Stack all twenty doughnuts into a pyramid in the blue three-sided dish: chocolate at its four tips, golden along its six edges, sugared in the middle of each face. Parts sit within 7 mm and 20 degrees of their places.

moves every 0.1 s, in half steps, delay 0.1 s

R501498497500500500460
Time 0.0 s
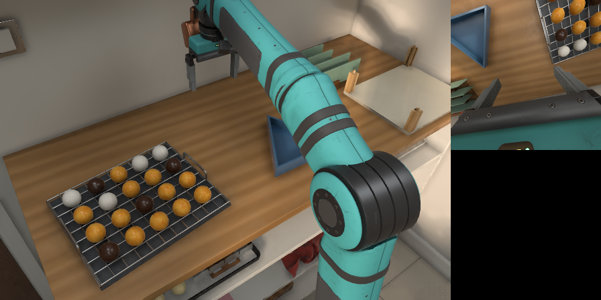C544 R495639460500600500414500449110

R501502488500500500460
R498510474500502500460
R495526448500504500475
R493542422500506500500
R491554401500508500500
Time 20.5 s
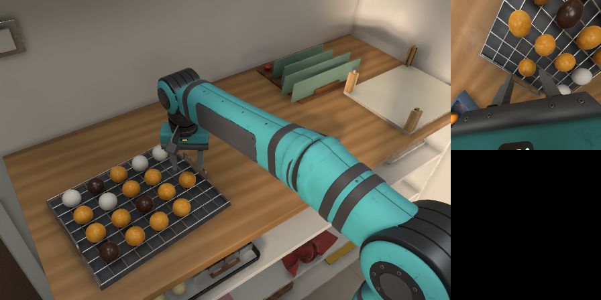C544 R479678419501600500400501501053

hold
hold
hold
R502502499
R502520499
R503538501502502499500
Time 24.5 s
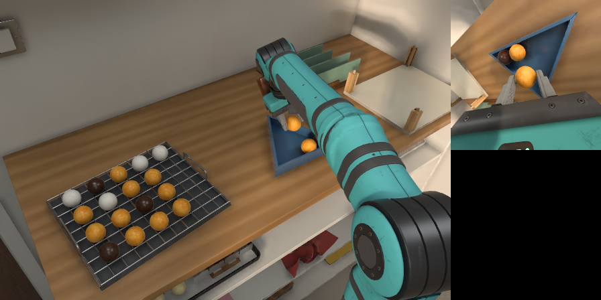C544 R556673462534593515415537462042

R550522526504492491500
R527518513
hold
hold
hold
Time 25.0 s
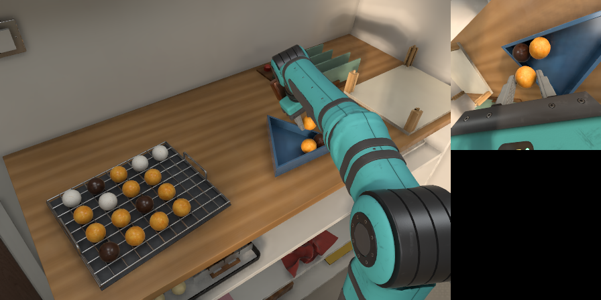C544 R565678466538591519419542459042

hold
hold
R499502498
R498518496
R496538497
R496552497
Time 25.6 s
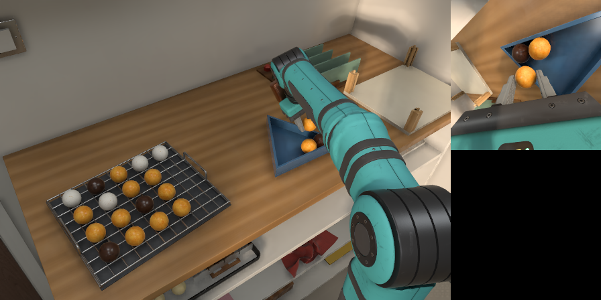C544 R565680466538591519419542459042

R497554499
R499544498
R499530498
R500518496
hold
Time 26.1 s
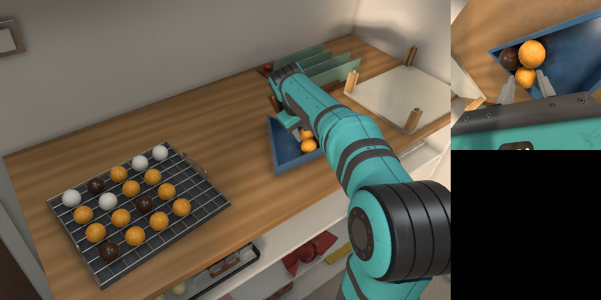C544 R565689466538591519419542459042

R501502497
R499498498502500499506
R499498498
hold
hold
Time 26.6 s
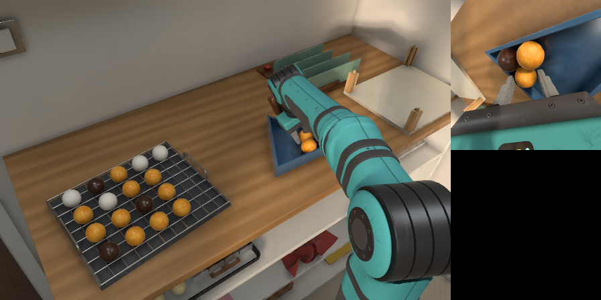C544 R564690466538590519419543459048

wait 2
R498494496
R487480493499498503500
R471464488497496504500
R442446481497490506500
R414440475497484506500
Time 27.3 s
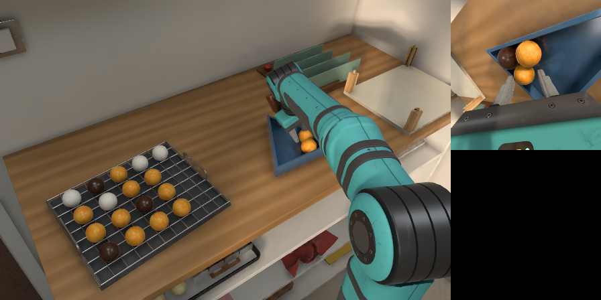C544 R561686465536591519419541457048

R391442469496478509500
R379450469494472510505
R373460470490470512500
R369468470489468513500
R367474471489466513500
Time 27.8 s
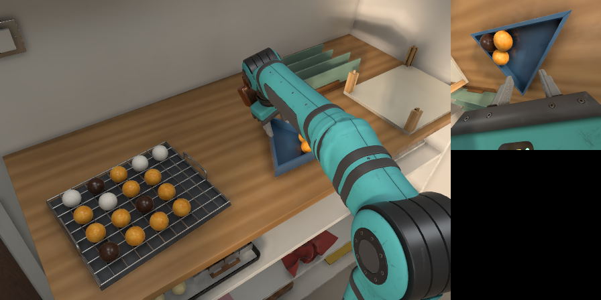C544 R536676459526594521427533441053

R366480469489466513500
R364484470489466513500
R364488470487466514500
R365492472486464512500
R365496472486464512500
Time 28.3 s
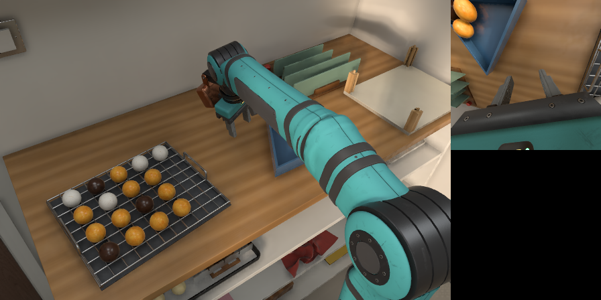C544 R508673453514598517442522422053

R363496473485462510500
R365500472485464510500
R363504473484464508500
R365508472484464508500
R366512474484464508500
